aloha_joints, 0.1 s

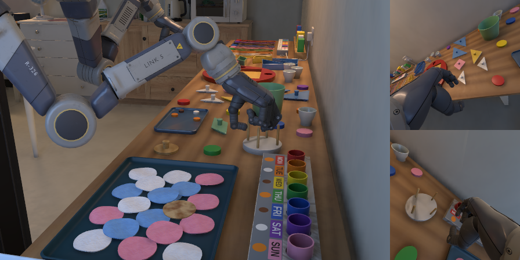R joints -23 38 -8 78 -12 -82 27, 574 15 74, 1 0 -100, 100 4 1, 15, tips 17 26 106, 18 68 108, 6 43 74, -10 40 66, -21 39 59. L joints 96 32 -23 107 43 -106 -30, 260 553 142, 0 0 -100, -94 -34 0, 45, tips 16 -17 124, 24 -77 126, 6 -77 125, -10 -41 66, -21 -39 59. Torso joints 545. Base. Camera 621 -814 384, -19 92 -35, 98 21 -1
[1.682, 0.560, -0.397, 1.867, 0.753, -1.841, -0.530, 0.47, 0.016, -0.017, 0.124, 0.024, -0.077, 0.126, 0.006, -0.077, 0.125, -0.010, -0.041, 0.066, -0.021, -0.039, 0.059, -0.406, 0.659, -0.137, 1.353, -0.213, -1.425, 0.466, 0.16, 0.017, 0.026, 0.106, 0.018, 0.068, 0.108, 0.006, 0.043, 0.074, -0.010, 0.040, 0.066, -0.021, 0.039, 0.059, 0.545, 0.000, 0.000, 0.000]

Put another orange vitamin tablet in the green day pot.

[1.682, 0.560, -0.397, 1.868, 0.752, -1.842, -0.530, 0.46, 0.016, -0.017, 0.124, 0.024, -0.077, 0.126, 0.006, -0.077, 0.125, -0.010, -0.041, 0.065, -0.021, -0.039, 0.059, -0.447, 0.642, -0.165, 1.390, -0.146, -1.427, 0.386, 0.16, 0.017, 0.025, 0.106, 0.017, 0.069, 0.108, 0.006, 0.044, 0.074, -0.010, 0.040, 0.066, -0.021, 0.039, 0.059, 0.545, 0.000, 0.000, 0.000]
